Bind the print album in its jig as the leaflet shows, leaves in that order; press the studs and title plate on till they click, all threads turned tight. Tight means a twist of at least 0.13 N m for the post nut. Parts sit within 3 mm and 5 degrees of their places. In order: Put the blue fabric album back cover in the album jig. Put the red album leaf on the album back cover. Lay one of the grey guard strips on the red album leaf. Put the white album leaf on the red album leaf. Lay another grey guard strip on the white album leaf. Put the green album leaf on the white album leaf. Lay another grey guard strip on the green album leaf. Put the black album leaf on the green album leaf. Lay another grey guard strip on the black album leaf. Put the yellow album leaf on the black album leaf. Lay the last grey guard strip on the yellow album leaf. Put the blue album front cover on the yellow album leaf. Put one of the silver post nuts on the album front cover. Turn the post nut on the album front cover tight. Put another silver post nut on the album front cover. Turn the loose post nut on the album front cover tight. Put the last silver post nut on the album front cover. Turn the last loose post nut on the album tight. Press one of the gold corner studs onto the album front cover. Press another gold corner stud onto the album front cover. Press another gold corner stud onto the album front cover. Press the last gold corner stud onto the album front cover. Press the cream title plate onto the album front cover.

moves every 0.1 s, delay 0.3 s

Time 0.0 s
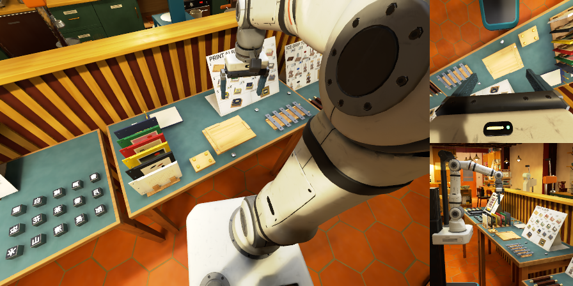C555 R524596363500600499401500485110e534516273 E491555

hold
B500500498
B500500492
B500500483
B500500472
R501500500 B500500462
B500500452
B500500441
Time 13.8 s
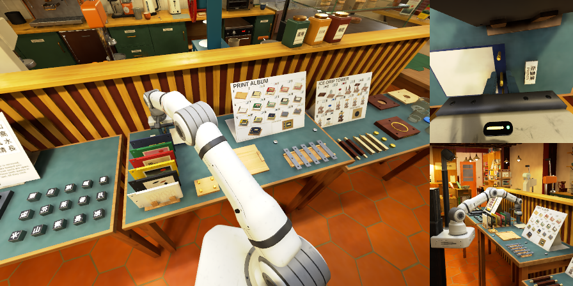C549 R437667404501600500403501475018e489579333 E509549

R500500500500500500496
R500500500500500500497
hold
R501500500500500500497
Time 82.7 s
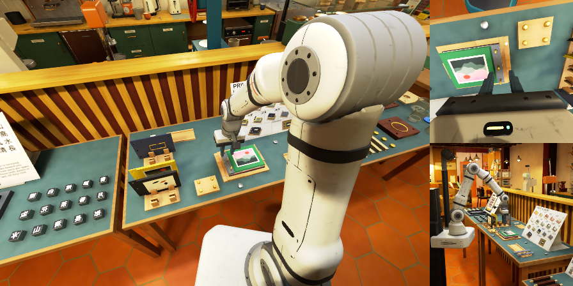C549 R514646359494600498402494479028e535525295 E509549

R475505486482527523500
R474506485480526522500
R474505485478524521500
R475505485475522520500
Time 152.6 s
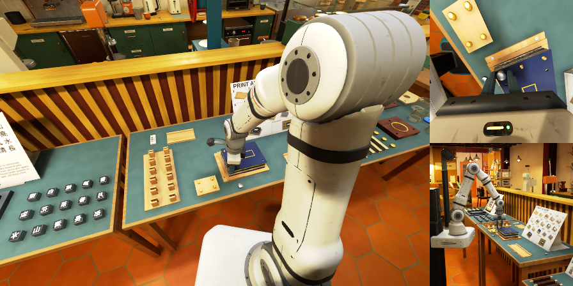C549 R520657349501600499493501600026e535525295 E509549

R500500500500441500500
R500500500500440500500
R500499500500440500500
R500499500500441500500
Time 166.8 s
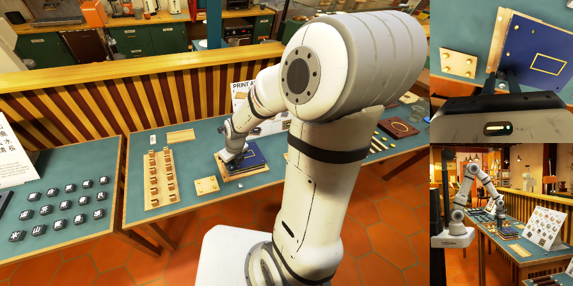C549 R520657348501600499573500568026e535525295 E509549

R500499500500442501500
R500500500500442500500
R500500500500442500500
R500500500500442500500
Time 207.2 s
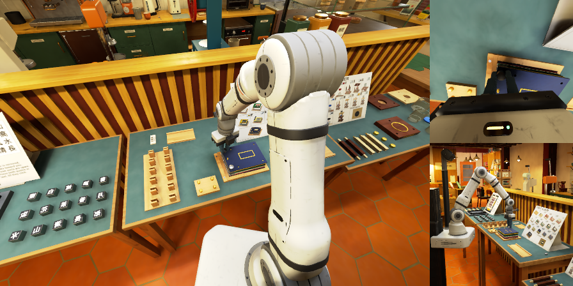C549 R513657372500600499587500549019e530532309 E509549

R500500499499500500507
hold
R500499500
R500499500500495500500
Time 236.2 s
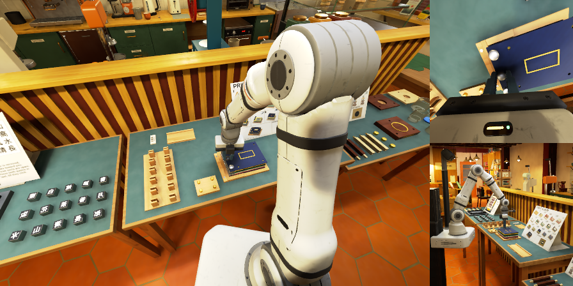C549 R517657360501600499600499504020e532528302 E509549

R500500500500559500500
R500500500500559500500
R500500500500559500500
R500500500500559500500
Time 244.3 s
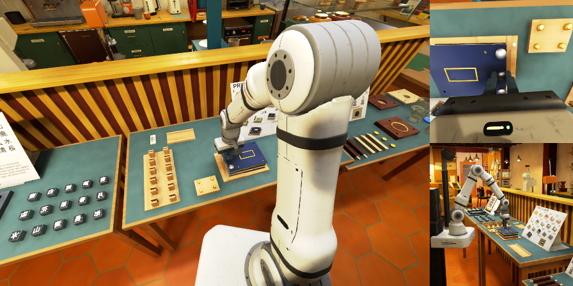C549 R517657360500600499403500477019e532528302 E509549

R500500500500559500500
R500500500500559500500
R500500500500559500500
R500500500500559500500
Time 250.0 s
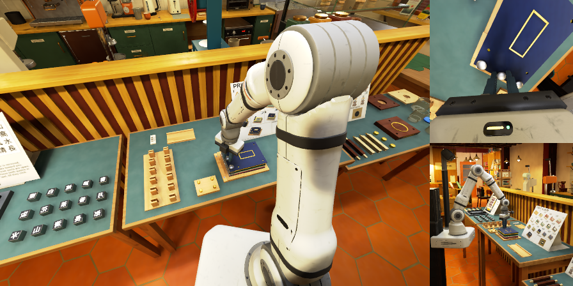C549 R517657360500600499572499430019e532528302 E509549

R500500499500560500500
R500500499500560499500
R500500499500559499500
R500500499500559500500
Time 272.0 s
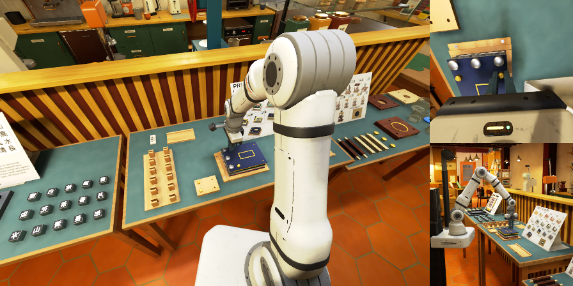C549 R521657375501600500473501596012e534533311 E509549

R500502500
R500500500
R500499500
R500497500
hold
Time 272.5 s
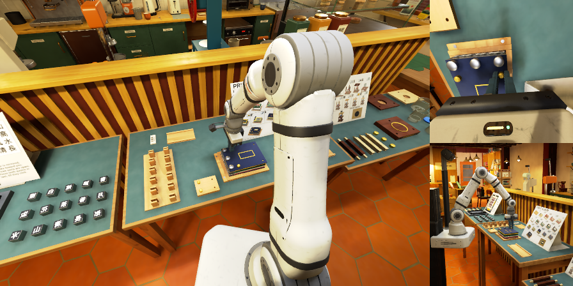C549 R521658375501600500473501596012e534533311 E509549

hold
hold
R499498500500500500514
hold
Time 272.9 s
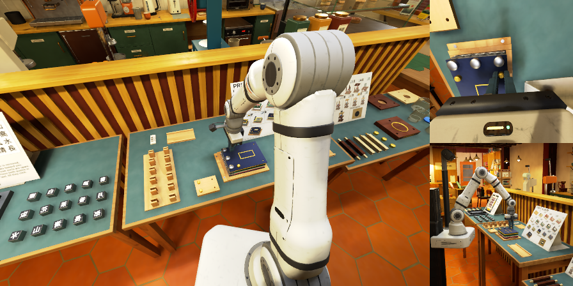C549 R521658375501600500473500596012e534533311 E509549

hold
hold
hold
hold
R500494499
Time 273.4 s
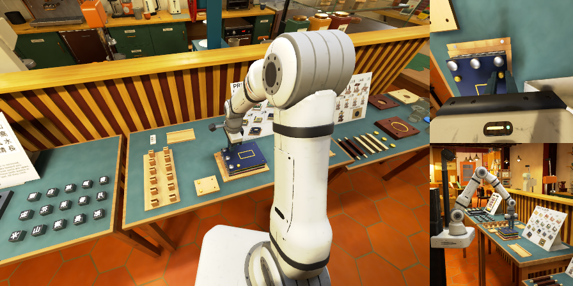C549 R521657375501600500473500596022e534532311 E509549

R500482499
R492478491
R479484478
R467493466
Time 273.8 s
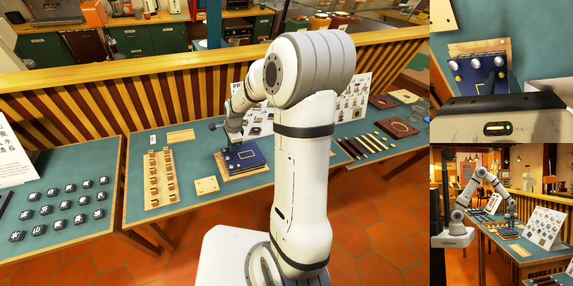C549 R521656374501600500473500596026e534532310 E509549

R459500457499499500500
R456504452
R454505451
R457506454
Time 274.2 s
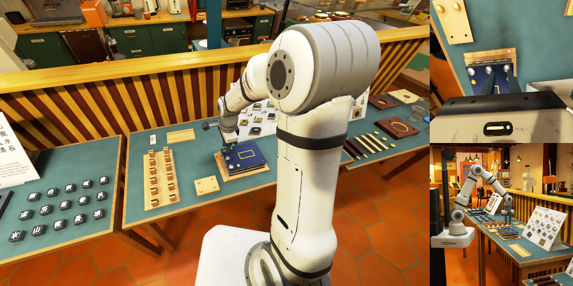C549 R513650366501600500473500596026e532528301 E509549

R462508459500499501500
R471512470
R483518483
R493517493
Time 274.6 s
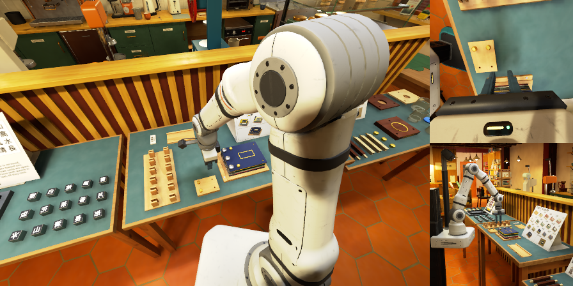C549 R494652346501600500472501596026e525525291 E509549

R498509498
hold
hold
hold
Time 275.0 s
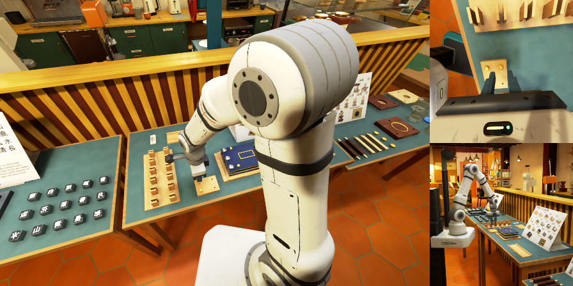C549 R485658337501600500472501596026e520526291 E509549

R500511500
R500521499
R500523500
R500519500
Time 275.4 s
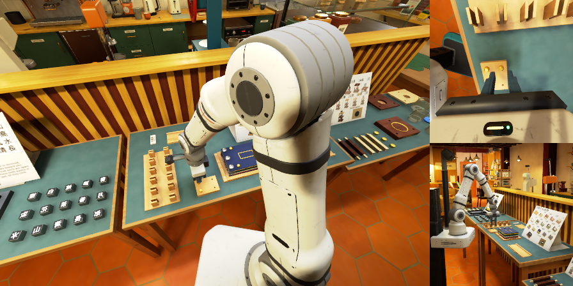C549 R485659337501600500471500596026e520526292 E509549

R500511500
R500504500
hold
R500500499500500500474
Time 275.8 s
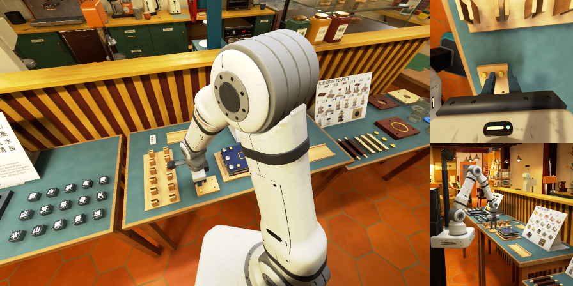C549 R485668337501600500471501596026e515530298 E509549

hold
hold
hold
hold
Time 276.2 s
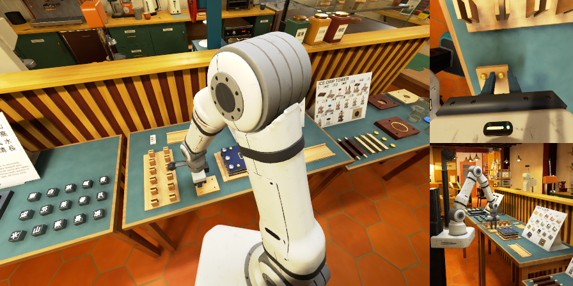C549 R485669337501600500471501596026e514531298 E509549

hold
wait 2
R500490500
R502479502
R511470507
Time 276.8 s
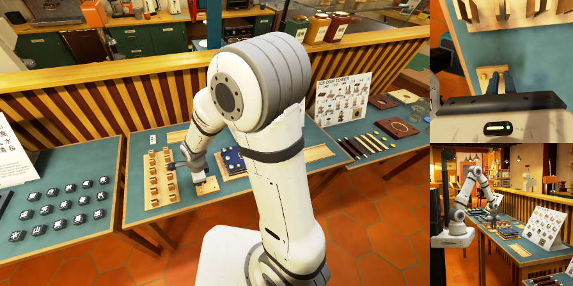C549 R485669336501600500471501596012e514531298 E509549

R522467515
R537472526
R548479535
R552483538
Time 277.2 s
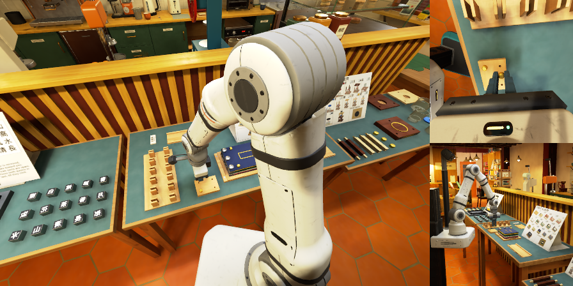C549 R488659339500600500471500596012e519527294 E509549

R553483538500501499500
R554483538
R554483539
R554483539
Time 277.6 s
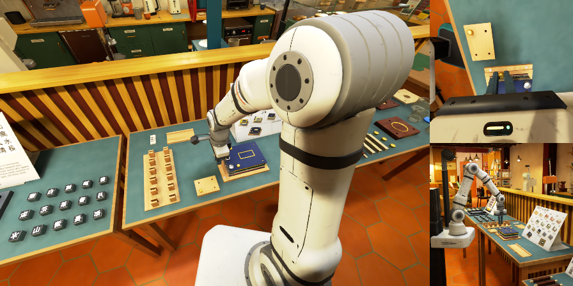C549 R508649353499600499472501596012e530524292 E509549

R553485538
R553492538
R550502536
R533519524
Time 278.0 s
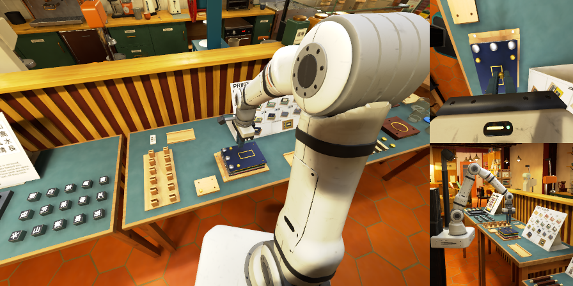C549 R532642370499600499472501596012e539525297 E509549

R513533510501501498500
R502532502
R500524500
R500512500
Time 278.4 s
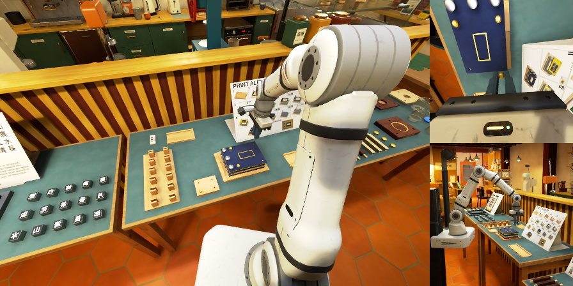C549 R549646382500600499473501596012e546530307 E509549

hold
hold
R500500499
R500501500
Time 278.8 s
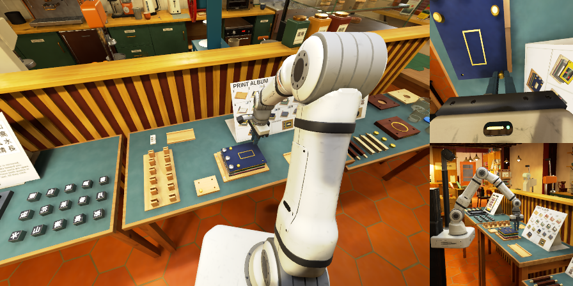C549 R549654383501600500473501596012e546534313 E509549

R500502500
R500504501
R500505501
R500505500
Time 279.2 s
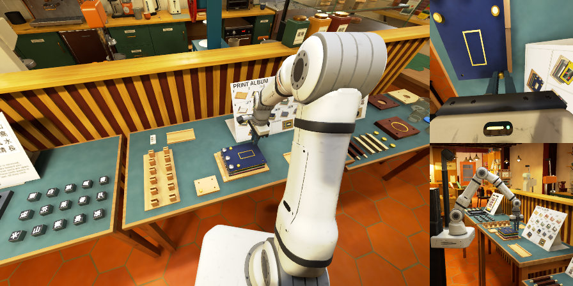C549 R549655383501600500473501596012e546534313 E509549

R500505499
R500505500
R500505500
R500504500
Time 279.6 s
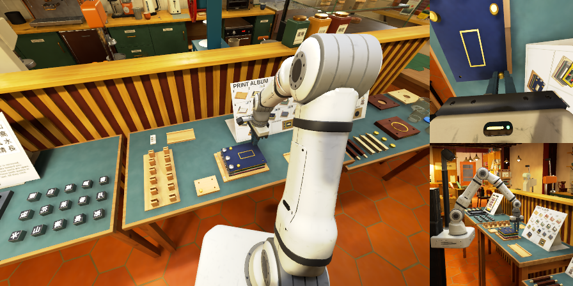C549 R549657383501600500473501596012e546534315 E509549

R500504500
hold
hold
R500502500
R500500500
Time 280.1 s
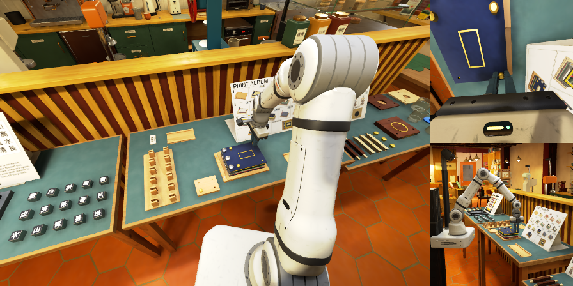C549 R549658383501600500473501596012e546535316 E509549

R500499500
R500497500
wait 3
R500498500500499500514
hold
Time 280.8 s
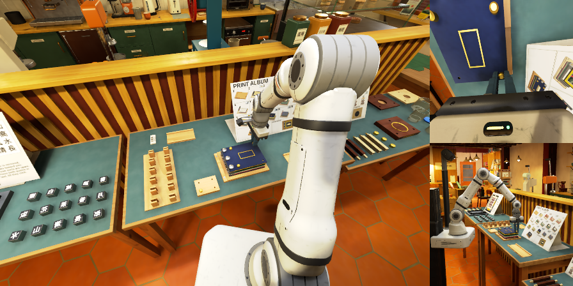C549 R549658383501600499473501596012e546535315 E509549

hold
hold
hold
hold
R500494499
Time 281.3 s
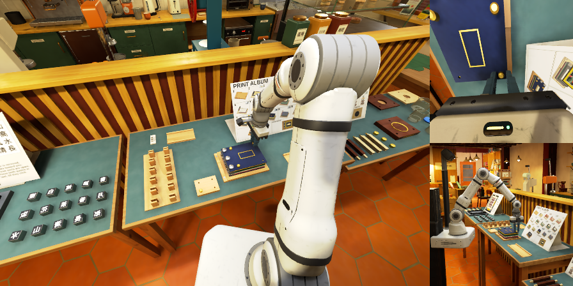C549 R549657383501600500472501596026e546535315 E509549

R500483499
R493478493
R481481483
R468487472
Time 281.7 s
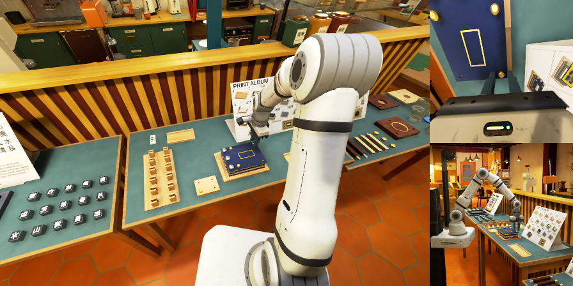C549 R549655382501600499472501596026e546534314 E509549

R459492463
R455496458500500501500
R453497457
R453497457
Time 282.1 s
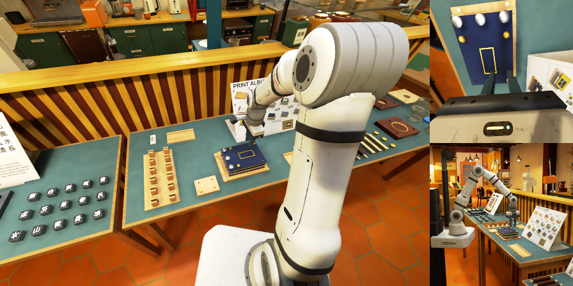C549 R539648374501600500472501596026e543529305 E509549

R452497457
R452498457
R452498457
R453498457499499501500
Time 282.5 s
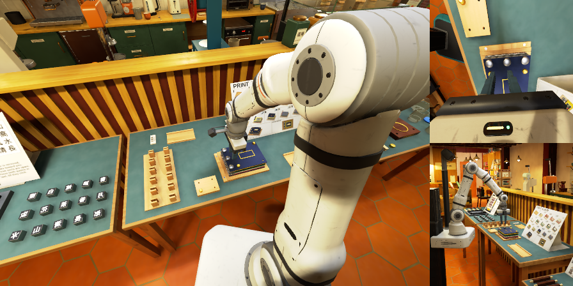C549 R519647355501600500472500596026e536524292 E509549

R453500457
R460509463
R473522476
R485528488
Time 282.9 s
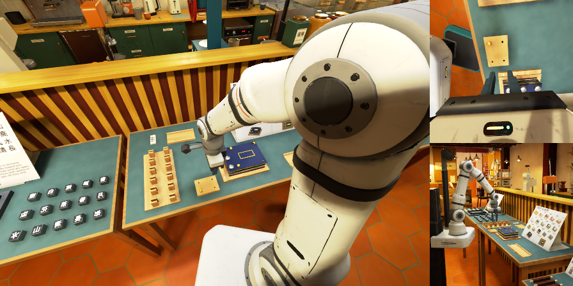C549 R501646339501600500472500596026e532521281 E509549

R494528496
R499519499
R501509500
hold
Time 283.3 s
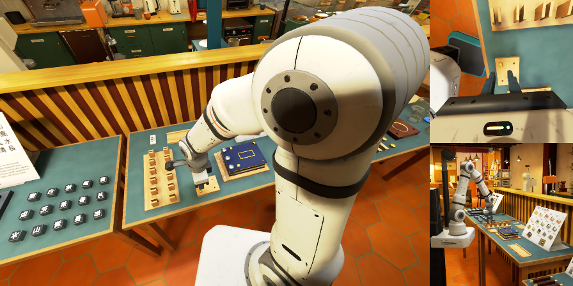C549 R488655327501600500472501596026e525522282 E509549

hold
hold
R499510500
R499521500
R500524500
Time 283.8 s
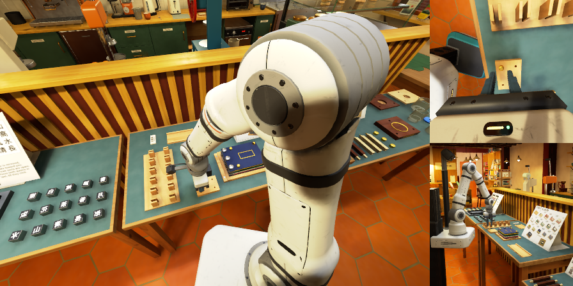C549 R488659327501600500472501596026e522524286 E509549

R501519500
R500511499
hold
R500500500
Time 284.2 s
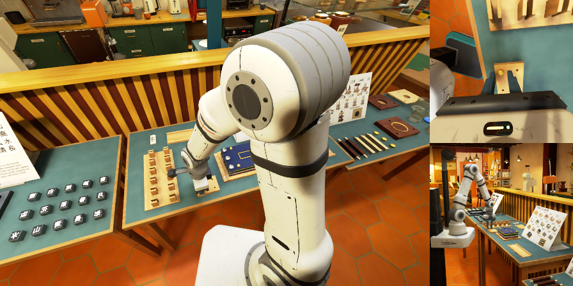C549 R488666327501600499472501596026e518527291 E509549

R501499500500500500474
hold
hold
hold
